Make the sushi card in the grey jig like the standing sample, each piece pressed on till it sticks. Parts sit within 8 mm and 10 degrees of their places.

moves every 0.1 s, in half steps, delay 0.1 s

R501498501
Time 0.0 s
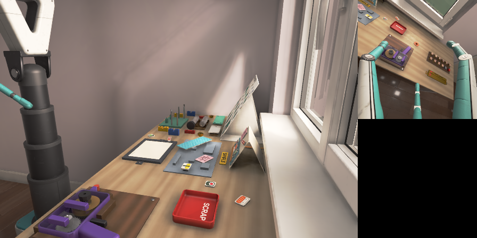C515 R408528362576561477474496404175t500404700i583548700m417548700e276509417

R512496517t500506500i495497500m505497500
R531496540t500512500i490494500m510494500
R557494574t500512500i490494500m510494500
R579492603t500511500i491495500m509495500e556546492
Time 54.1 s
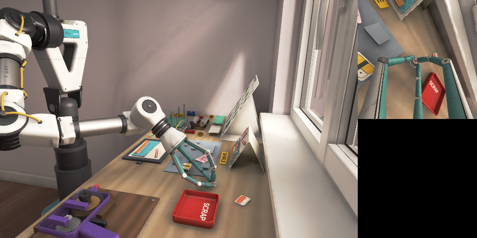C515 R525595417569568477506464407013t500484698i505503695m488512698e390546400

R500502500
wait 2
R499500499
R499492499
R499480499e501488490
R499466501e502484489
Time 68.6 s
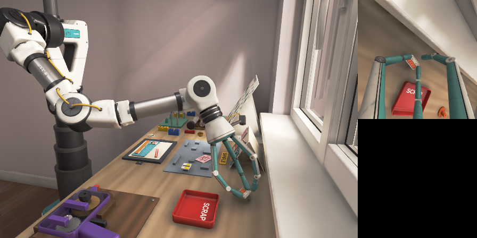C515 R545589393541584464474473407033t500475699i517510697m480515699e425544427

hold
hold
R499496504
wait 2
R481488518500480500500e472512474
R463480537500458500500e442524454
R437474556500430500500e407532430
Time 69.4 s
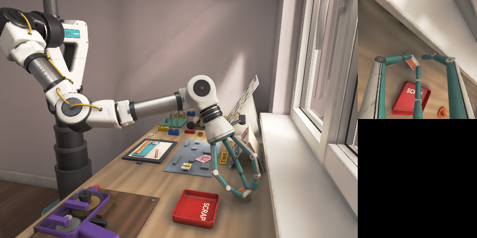C515 R545588394542584465476473407033t500475699i517510697m480515699e424544426

R425470572500410500500t500505499i499499500m505494499e394524421
R417472581500396500500t500506498i497498499m506493498e392510414
R416476585500392500500t500507498i496498499m507492497e402492415
R416480588500390500500t500508498i496498499m509491497
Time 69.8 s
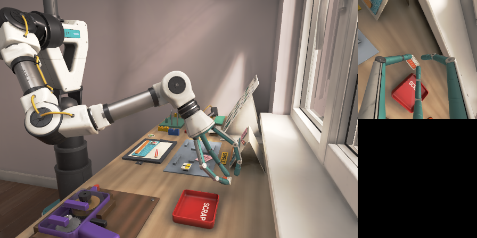C515 R534584407554584488522472406032t500476699i516509697m480515699e407549413

R420482589501390501500t500509498i496498499m510490497
R420486589501390501500t500510497i496498499m510489496
R424488588501390501500
R426492589501390501500
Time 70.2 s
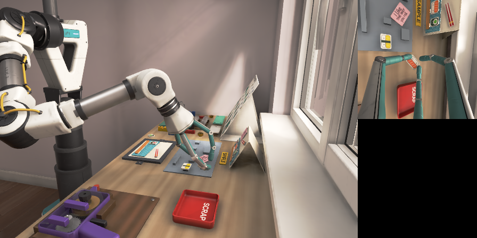C515 R520582424550584522574472439027t500476699i511506696m483517699e395545401

R427492591501390501500
R429494595501392501500
R429498595501392501500
R430500596501392501500
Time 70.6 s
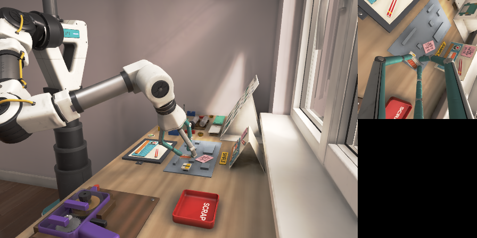C515 R505581441526584547596472496026t500476699i509506696m483517699e397539397

R430502596501390501500t500507498i502501500m506489497
R430504599501390501500t500506499i504502501m504490498
R430506602499392501500t500503499i507504502m500492499e580466531
R428510605499392501500t500503500i506503502m500493499e587442521
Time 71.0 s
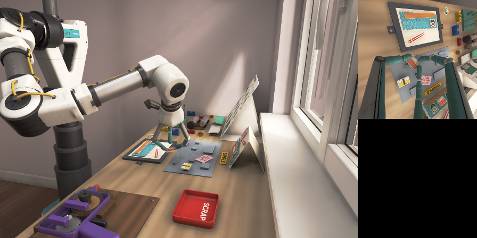C515 R491582458492584554579472555028t500476699i511507696m483517699e408536401

R428514605499392501500e591428522
R425520605500392500500e596426534
R428522602500396500500t500505499i499499500m504494499e593436550
R438522585500416500500t500504499i500501500m503495499e577448552
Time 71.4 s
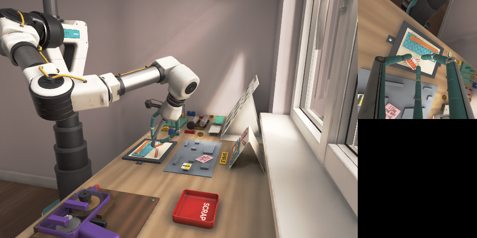C515 R476585475461584537529473592033t500475699i517510698m480515699e423526406

R454520561499438501500e557462544
R473512532500466500500i501501500e531478526
R486504515e515490511
hold
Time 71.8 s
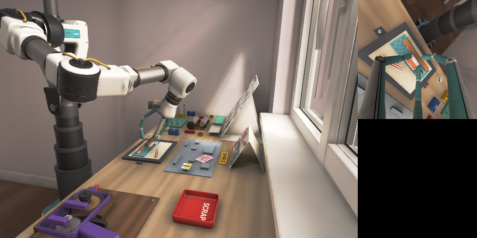C515 R467589486448584517489473596033t500475699i517510698m480515699e435518414

R499498501500500500500
R500498503
R500500503
R500506503
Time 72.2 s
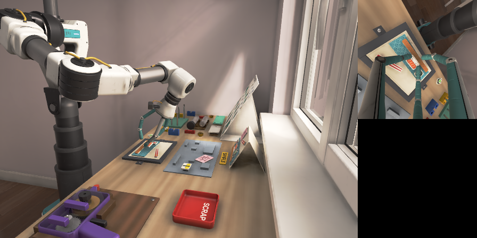C515 R466589486448584517487473595034t500475699i517510698m480515699e435518414

R503512503501502501500
R503518503
R500518503
hold
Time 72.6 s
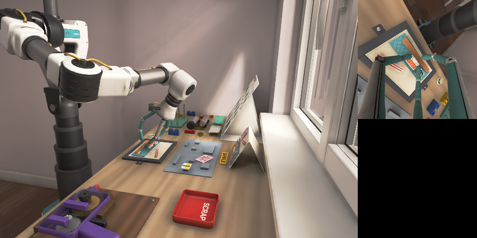C515 R467591486448583518488472595034t500475699i517510698m480515699e435519414

R499504501
Rt500505499i498499500m505493498
Rt500506499i497498499m506492498
Rt500507498i496497498m508491497
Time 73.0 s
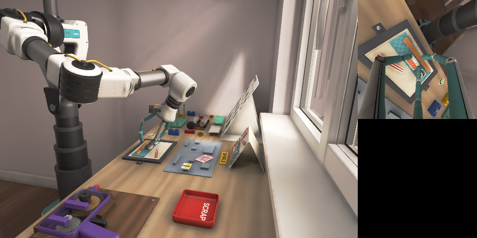C515 R467592486448583518488473595033t500476699i517510698m480516699e435520415

Ri497498499
R499498504t500503499i502501501m504493498
R499492504t500496500i510506502m497497499
R496492504t500492501i514508503m492500501
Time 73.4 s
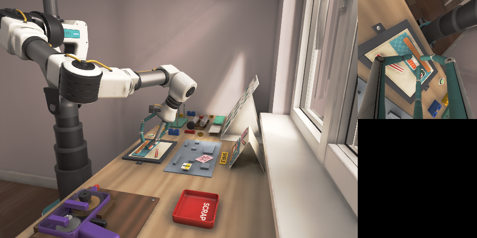C515 R467592486448583518488473595032t500476699i515509697m480516699e435520415

R497492503t500491501i511506502m491502501
R496494502t500495501
R497494503i502501500m498501500
hold
